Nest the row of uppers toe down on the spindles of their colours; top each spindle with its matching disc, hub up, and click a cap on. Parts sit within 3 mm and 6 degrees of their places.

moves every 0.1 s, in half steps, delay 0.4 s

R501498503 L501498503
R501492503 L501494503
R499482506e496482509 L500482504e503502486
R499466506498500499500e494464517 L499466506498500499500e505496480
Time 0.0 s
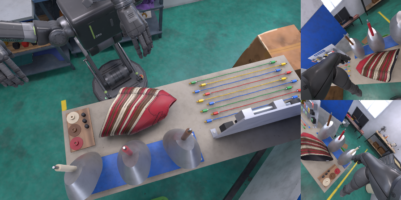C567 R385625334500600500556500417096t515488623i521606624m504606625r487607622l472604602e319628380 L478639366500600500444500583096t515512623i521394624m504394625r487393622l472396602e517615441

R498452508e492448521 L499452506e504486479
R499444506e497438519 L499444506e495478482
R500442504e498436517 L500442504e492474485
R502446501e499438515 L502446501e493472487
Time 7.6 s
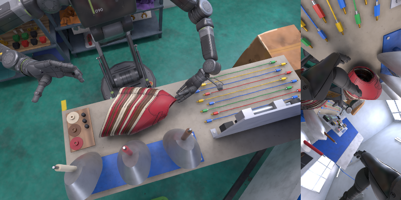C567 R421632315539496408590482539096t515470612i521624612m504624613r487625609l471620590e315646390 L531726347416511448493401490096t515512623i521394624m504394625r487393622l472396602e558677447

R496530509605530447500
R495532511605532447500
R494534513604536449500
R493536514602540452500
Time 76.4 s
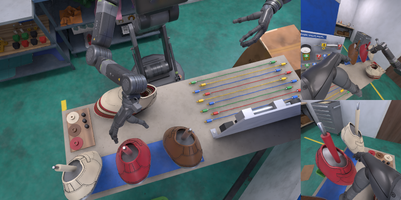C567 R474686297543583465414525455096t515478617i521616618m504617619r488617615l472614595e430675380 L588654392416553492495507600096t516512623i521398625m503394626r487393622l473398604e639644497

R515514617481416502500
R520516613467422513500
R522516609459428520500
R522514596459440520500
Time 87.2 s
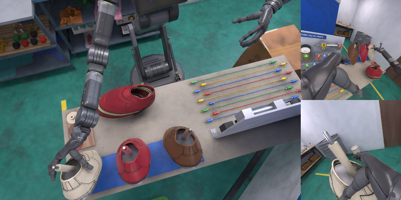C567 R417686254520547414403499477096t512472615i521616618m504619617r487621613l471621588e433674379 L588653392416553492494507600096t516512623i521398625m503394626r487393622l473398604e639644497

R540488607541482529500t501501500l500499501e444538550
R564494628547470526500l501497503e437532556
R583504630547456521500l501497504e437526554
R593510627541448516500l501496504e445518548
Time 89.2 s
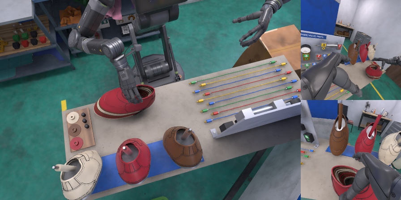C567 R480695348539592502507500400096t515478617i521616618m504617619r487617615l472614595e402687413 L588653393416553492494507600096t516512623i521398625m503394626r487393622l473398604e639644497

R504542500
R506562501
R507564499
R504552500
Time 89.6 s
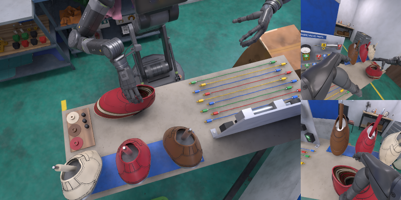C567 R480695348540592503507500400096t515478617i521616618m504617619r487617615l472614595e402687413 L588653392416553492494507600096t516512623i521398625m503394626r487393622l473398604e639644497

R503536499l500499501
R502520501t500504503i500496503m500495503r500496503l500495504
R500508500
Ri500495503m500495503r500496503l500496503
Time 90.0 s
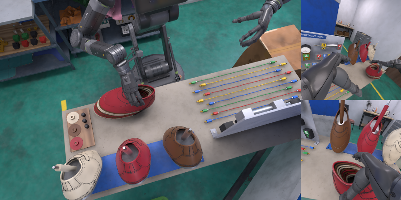C567 R481708348540592503507500400096t515478617i521616618m504617619r487617615l472614595e403692419 L588653392416553492494507600096t516512623i521398625m503394626r487393622l473398604e639644497

R499500497498500499500t500502501i500494504m500495503r500495503l500495503
Rt500506503i500494503m500496503r500495503l500496503
Ri500495503m500495503r500495503l500498501
Rt500505502i500495502m500495501r500499500
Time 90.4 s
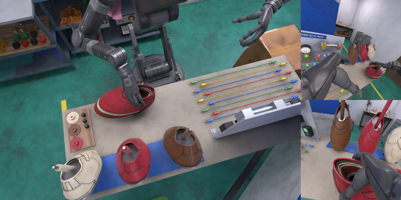C567 R482710348540592503507500400096t515481619i521612621m504612622r487614618l472610598e404692420 L588653392416553492494507600096t516512623i521398625m503394626r487393622l473398604e639644497

Rt500506502m500494500r500500499
Ri500495501m500495500r500501499
Ri500497500m500500501l499501499
Rt500498499i500503499m500499500r500501500l499498501
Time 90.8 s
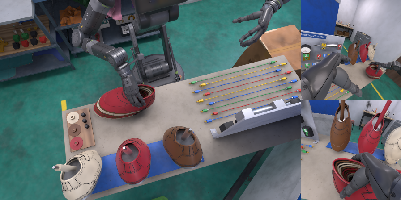C567 R482710348540592502507499400096t515487622i521605624m504606625r488609621l473606601e404692421 L588653392416553492494507600096t516512623i521398625m503394626r487393622l473398604e639644497

Rt501507502i500501500m500497500r500499500
Rt501515503i500496501m500494500r500498501l499498501
Rt500513503l499498501
R500498504t499514503i500494501m500491500l499497502
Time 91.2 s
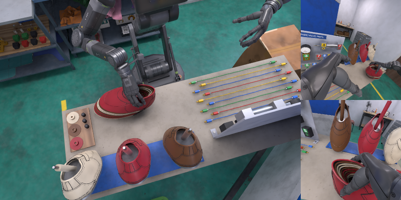C567 R482710348540592502507499400096t515489623i521600626m504604626r488610620l473605602e404692421 L588653392416553492494507600096t516512623i521398625m503394626r487393622l473398604e639644497

R498494504502502496500t499515503i500493500m500490500r500498501
R499488502501502494500t499517503i500492500m500490500
R497480501502502492500t500518503i500492501m500490500r500498501
R496470503502502487500t501519503m500489500r500497501l500498501
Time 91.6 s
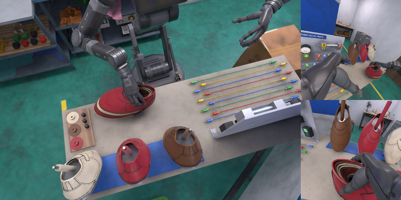C567 R482710348540592502508499400094t516492624i521598626m504603625r488609621l473604603e403692420 L588653392416553492494507600096t516512623i521398625m503394626r487393622l473398604e639644497

R495462502502502483500t501520504i499492502m500489501
R493458501503502481500
R489452499504502479500r500497501l500497501
R487446498503500477500
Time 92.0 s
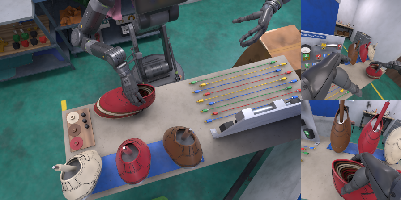C567 R481707348545589502507499400091t514493624i521596626m504602625r488607621l472603603e402692421 L588653392416553492494507600096t516512623i521398625m503394626r487393622l473398604e639644497

R485444499501500476500
R481450497501500476500t497516502i500492501m501491500l500497501
R477458497503502477500
R481472497504502484500
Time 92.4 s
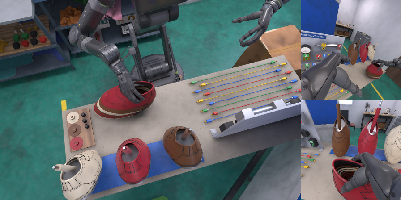C567 R480697348557582503507499400087t516495625i520596627m503600626r488605622l473601604e400690423 L588653392416553492494507600096t516512623i521398625m503394626r487393622l473398604e639644497

R489486499502500492500l501498501
Rt497516502i500493500m500493500
hold
hold
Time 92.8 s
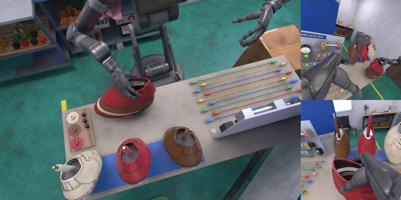C567 R477689348568573504506499400083t516497626i520593627m504597626r488604623l473598606e397688426 L588653392416553492494507600096t516512623i521398625m503394626r487393622l473398604e639644497

Rm500493500l501500500
Rt499514501i500493500m500492500
Ri500493501
R503500499
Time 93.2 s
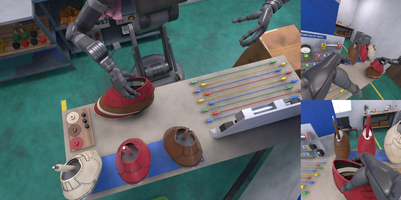C567 R476688348569572504507499400080t514500626i521593626m504597626r488604623l473597606e397688426 L588653392416553492494507600096t516512623i521398625m503394626r487393622l473398604e639644497

Rt501513501i500492501l499500500
hold
hold
R479480488499510488500t502514501m500493500l499500500
R458458472496524476500t502516501i500492500l499500500
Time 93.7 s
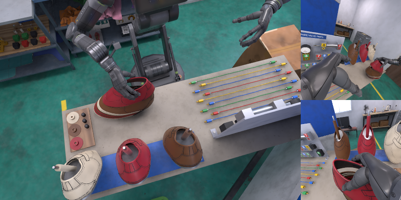C567 R477688348569572504507499400077t513501626i521592627m504596626r488604623l474598606e397688426 L588653392416553492494507600096t516512623i521398625m503394626r487393622l473398604e639644497

R434436458496536462500m500493500
R425424449496544453500i500492500
R426418438499548453500t501516500i500492500m501493500l500501500
R436416430503550459500t501516500i500492500l500498501
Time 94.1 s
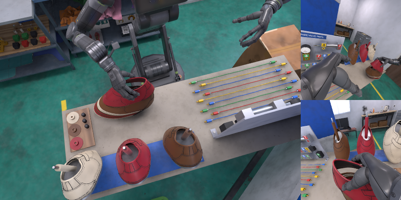C567 R473685345574567498499498400075t514502626i521590627m504594626r488604623l473596607e397689428 L588653392416553492494507600096t516512623i521398625m503394626r487393622l473398604e639644497

R455412415509552469500i500491500m500492500
R473410402516556477500t501516500i500490500l500499500
R491412393519560485500l500499500
R502416389516566490500t501516500m500492500l500498501
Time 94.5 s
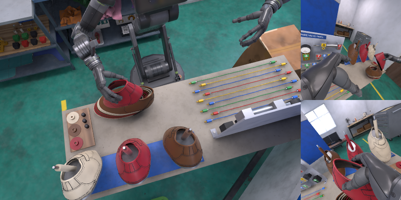C567 R460668333586543473469502405073t514503626i521590626m504593626r488604623l473595607e402694429 L588653393416553492494507600096t516512623i521398625m503394626r487393622l473398604e639644497

R511420387509570496500t501517499i500490500m500492499l499498501
R522428388501570498500
R534444396496560504500
R543468410494546508500t501518499i500489499m500491499
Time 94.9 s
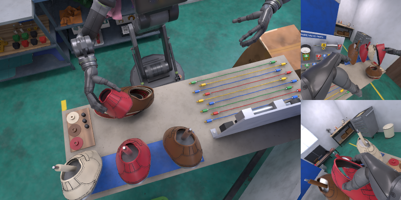C567 R456652312574537444436517425071t514504626i521588626m504592626r488604623l473591609e410688404 L588653392416553492494507600096t516512623i521398625m503394626r487393622l473398604e640644497

R546498420497532514500
R549526428500524518500
R547556432506520523500t502519499i500488500m500491500
R543580436512516526500e557484479
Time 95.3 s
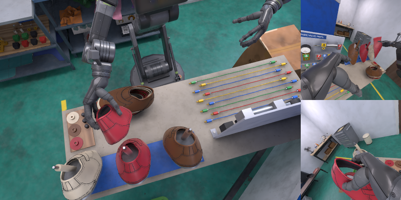C567 R460641290546537419411516457068t514505625i521587626m504591626r488604623l472590609e429678383 L588654392416553492494507600096t516512623i521398625m503394626r487393622l473398604e639644497

R534584445513512524500t502520498m500490499e545488486
R520578459513508520500e533494492
R509568478508504511500e520506501
R503562490t501520498i500487499m501490499e507516508
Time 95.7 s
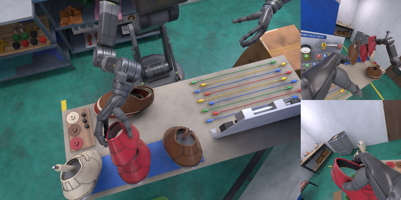C567 R469650276528545415404505471066t515506625i521586626m504589626r488604623l472590609e442674377 L588654392416553492494507600096t516512623i521398625m503394626r487393622l473398604e639644497

R499554497e498520513
R498550499498500499500t501521498i500486499m500489499
R498546499
R498552499498500499500
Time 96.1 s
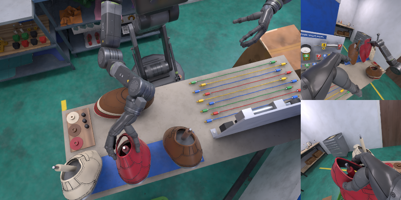C567 R471664270521551417403498475064t515508625i521585626m504588626r488604623l472590609e447674376 L588654392416553492494507600096t516512623i521398625m503394626r487393622l473398604e640644497

R500548500496500498500
R500546500496500498500i499487499m500489499
R501538498496500498500
R500532500496500498500t498529499i499487500m500489499l501499500
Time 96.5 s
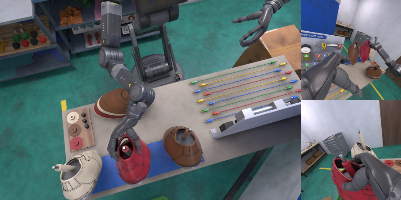C567 R471672269520549415403497475067t516504624i522585626m504589626r488604623l472590609e447678379 L588653392416553492494507600096t516512623i521398625m503394626r487393622l473398604e639644497

R498534499497500496500
R499530497t497522500i499489500m499491500l500499500
R500524496t498508501i500495500m500496500
R500520496501500498500t499501500i500499500m500499500r500501500l499499500
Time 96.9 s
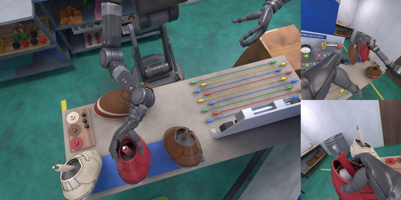C567 R471679270520546414403496475077t518498624i522588626m505591626r488604623l472593608e446681381 L588653393416553492494507600096t516512623i521398625m503394626r487393622l473398604e639644497

Rt499502500i499500500m499500500r500502499l499500500
Rt498502500i499500500m499500500r500503499l499501500
Rt498502500i499501500m500501500r500503498l500502499
Rt497499500i500505500m500504500r500506497l500504498
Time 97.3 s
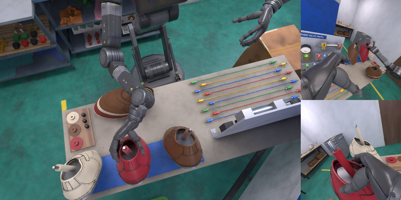C567 R471682269521545413403496475083t520493624i523590626m505593626r488604623l473594607e446683382 L588653393416553492495507600096t516512623i521398625m503394626r487393622l473398604e639644497

Rt496494499i499513499m499510500r500512493l500509496
Rt495488496i499519495m499516497r500515491l500511494
Rt496485493i499519492m498519493r500519486l500512492
Rt499490495i499510494m499513493r500513490l500507495
